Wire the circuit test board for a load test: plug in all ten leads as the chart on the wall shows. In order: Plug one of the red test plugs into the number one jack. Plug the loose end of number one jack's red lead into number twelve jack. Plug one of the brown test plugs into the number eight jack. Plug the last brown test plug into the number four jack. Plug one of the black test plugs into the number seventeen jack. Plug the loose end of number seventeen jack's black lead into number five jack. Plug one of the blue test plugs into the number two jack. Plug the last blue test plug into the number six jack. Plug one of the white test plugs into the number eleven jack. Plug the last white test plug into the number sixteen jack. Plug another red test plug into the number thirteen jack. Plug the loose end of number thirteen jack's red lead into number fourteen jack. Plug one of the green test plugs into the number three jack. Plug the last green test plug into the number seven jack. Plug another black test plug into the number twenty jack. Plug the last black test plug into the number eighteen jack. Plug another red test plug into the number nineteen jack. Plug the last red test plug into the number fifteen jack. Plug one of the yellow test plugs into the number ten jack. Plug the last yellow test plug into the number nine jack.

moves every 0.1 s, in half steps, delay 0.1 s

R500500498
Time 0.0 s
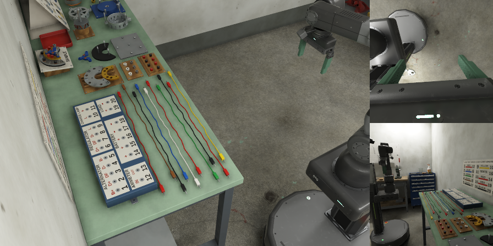C548 R616713516500600500451500587110e662634439

B500498500
B502492499
B504484498
B505475498
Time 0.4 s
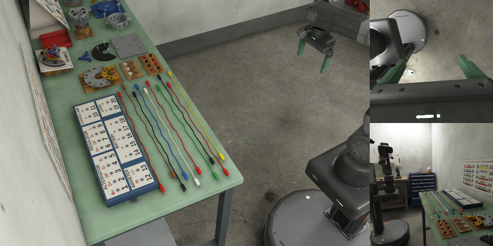C548 R614713519500600500451500587110e660634442

B506468497
B508461496
B510455495
B511449495
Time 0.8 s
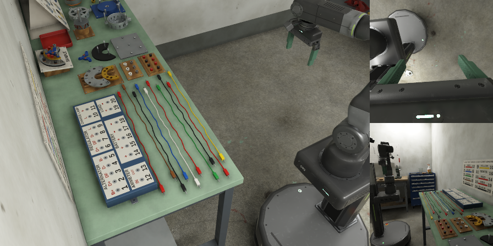C548 R603713532500600500452500588110e648634455

B511444495
B512439494
B513436493
B514434493
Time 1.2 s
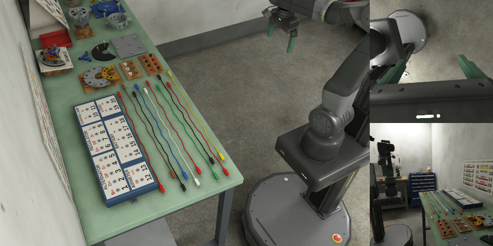C548 R587713554500600500454500589110e631634475

B514433493
B514432493
B513432494
B513434494
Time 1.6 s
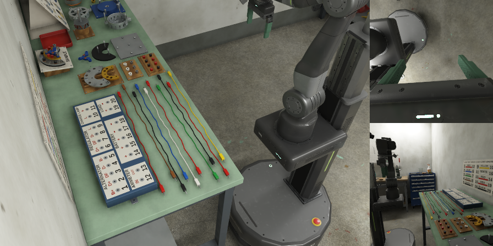C548 R569713579500600500456500590110e611634500

B513436493
B513439493
B512444495
B510449495
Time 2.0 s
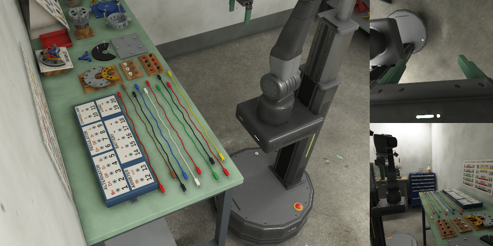C548 R553714602500600500457500590110e594634521

B509455495
B508461496
B507468497
B505475498
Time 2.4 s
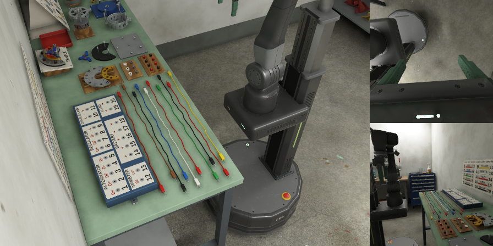C548 R543713617500600500458500591110e583634536

B503483498
B502491499
hold
hold
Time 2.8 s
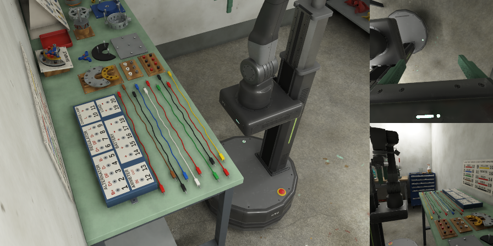C548 R541713621500600500459500591110e581634540

hold
hold
E502500
E519500
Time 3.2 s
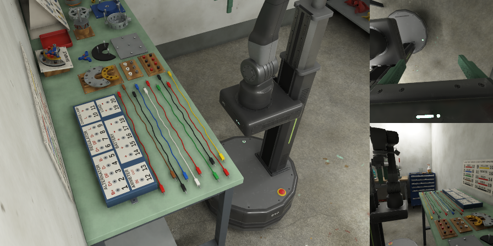C548 R541713621500600500459500591110e580634540

E548500
E580500
E603500
E608500
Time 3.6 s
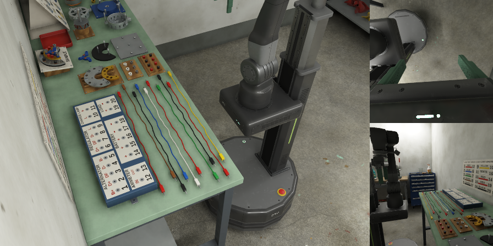C548 R541713621500600500459500591110e580634540

E594500
E563500
hold
hold
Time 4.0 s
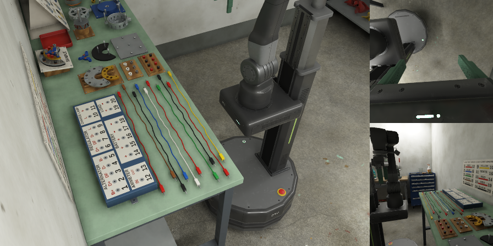C548 R541713621500600500459500591110e580634540

hold
hold
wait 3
R499504497
R499514497e500514500
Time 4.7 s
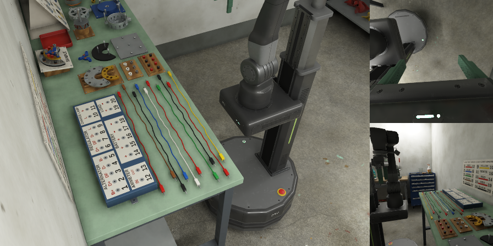C548 R541714621500600500459500591110e580634540

R501526498e501530498
R501536498e501540498
R501544498e500542500
R499550497e499542502
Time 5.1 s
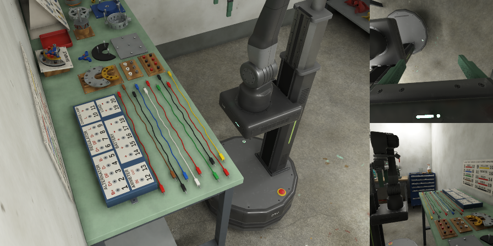C548 R541720621500600500459500591110e580641540

R498550499e499540502
R498544499e499540502
R501540498e500540500
R501536498e501540498
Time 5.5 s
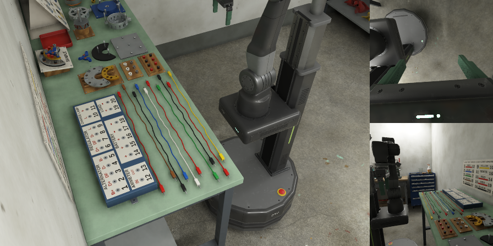C548 R541731621500600500459500591110e580650540

R501538498e500540500
R499540497e500540500
R499538497e500540500
R498536499e500540500
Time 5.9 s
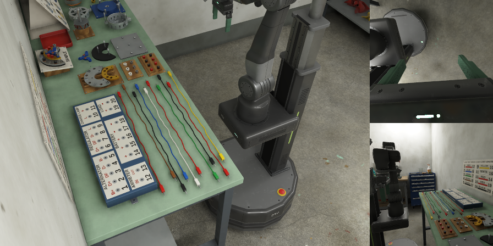C548 R541740621500600500459500591110e580659540

R500538500e500540500
R501538498e500540500
R501538498e500540500
R499540497e500540500
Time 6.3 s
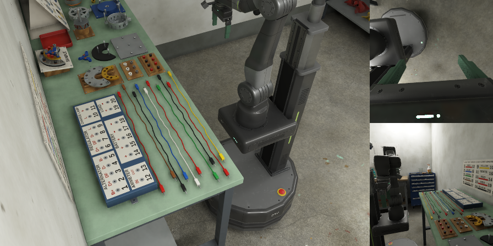C548 R541748621500600500459500591110e580668540

R498540499e500540500
R500532500e501540498
R501522498e502536496
Re502520496
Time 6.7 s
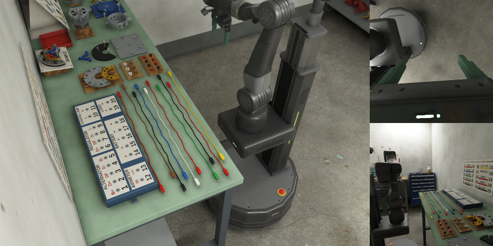C548 R541756621500600500459500591110e580677540

hold
hold
hold
hold
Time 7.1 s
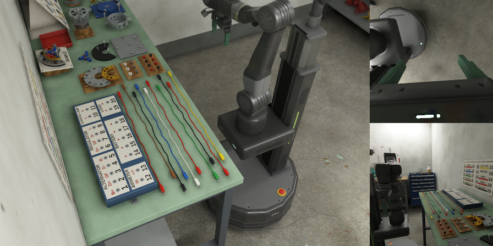C548 R541757621500600500459500591110e581677540

R468488483500498500460
R434476467499496502460
R410468457495492506460
R396464448491488509500
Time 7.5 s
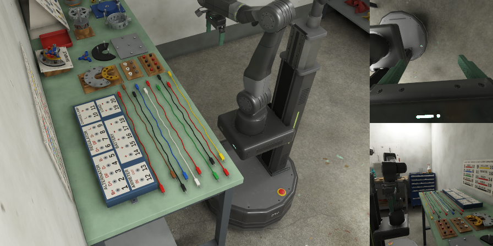C548 R529752615498600499456501590102e581677541

R389464445489484510460
R387466444487482514460
R385468443486482516460
R386468441487482514480
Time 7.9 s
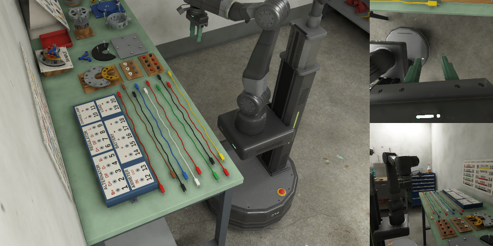C548 R504745603490599489445503583022e577677546

R386472441487482514500
R386474441487480514500
R385476443487480514500
R385478443487482514500
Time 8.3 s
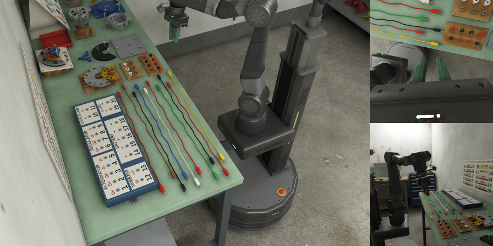C548 R479739591484596479433505574021e566678551

R384482441487482514500
R384484441488482517500
R384486441488482517500
R386486441487482514500
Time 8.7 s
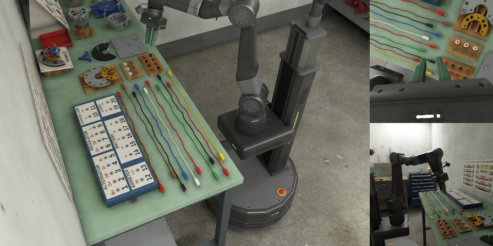C548 R454735578478592468423504564021e550680555

R386488441487480514500
R386490441487482514500
R390490443490486513500
R396492448491488509500
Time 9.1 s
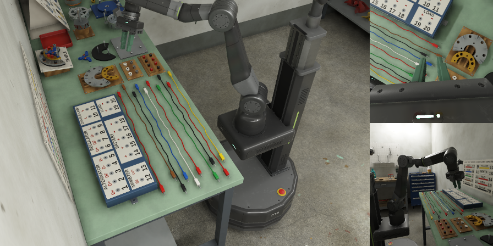C548 R429733566475587457415501553021e531687557

R418492458495492506500
R441494471
R472494485498500504500
hold
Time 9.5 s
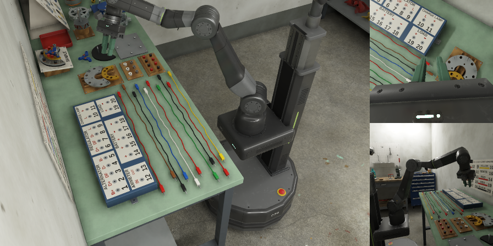C548 R415732559474585454413500549021e519694556

R503498499
hold
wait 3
R505496498
hold
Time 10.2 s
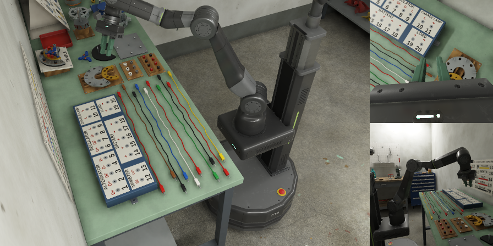C548 R415732559474585454413500550021e519694556

hold
hold
R514516484513490500497
R525532470529478498500
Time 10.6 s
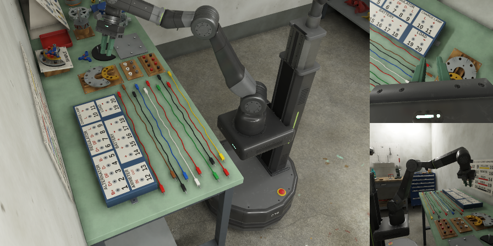C548 R416734558475587456412499547021e520693555

R527532466540472499500
R521528472545468498500
R521530474545466498500
R518532475545466498500
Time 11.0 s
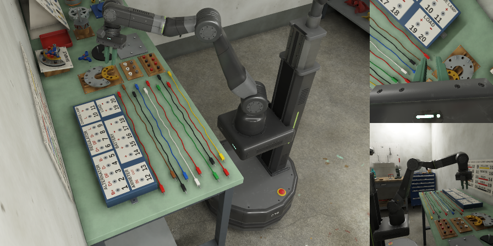C548 R421741552484597481403489523018e522691546

R517532477545466498500
R516534479546466497500
R513536482546466497500
R510538483545468498500
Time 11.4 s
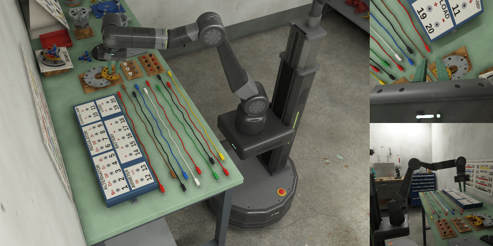C548 R424749547487599512401488492018e524691538

R510540487545468498500
R509542489545466498500
R506554492540470499500
R502564496533476500500
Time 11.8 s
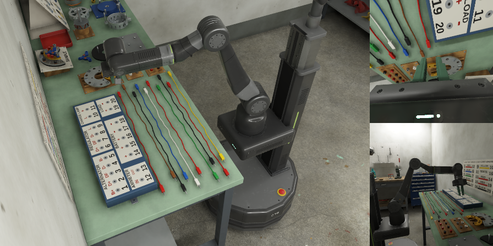C548 R425759544482590539406497466018e525691532

R499564502520486500500
R500554504
R501532503
R502510501
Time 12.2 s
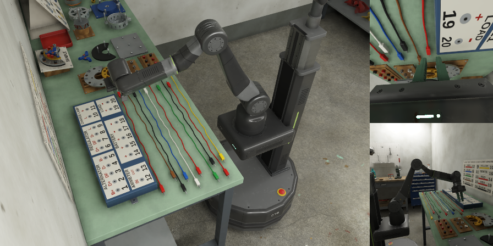C548 R425771545480586546409500460018e523692530

hold
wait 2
R502498501
R501498503
hold
